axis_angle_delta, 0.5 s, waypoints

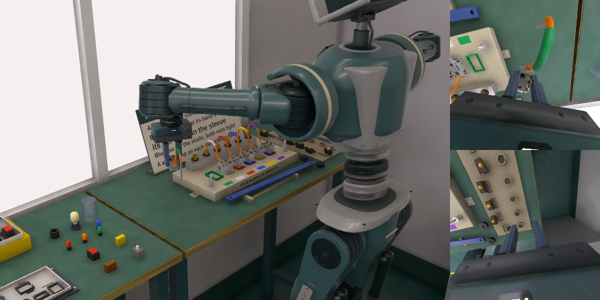R 370 -402 127, 0 -1 -100, 0 -100 1, 31. L 472 246 120, 0 1 -100, 42 91 1, 24. Base. Camera -692 1211 849, 64 -65 -42, -71 -70 0

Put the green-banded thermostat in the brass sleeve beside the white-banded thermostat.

right position: 0.0 0.0 0.0
left position: -1.0 -4.5 0.1; rotation: 0.00 0.01 -1.00 48.5; gripper: 1.5
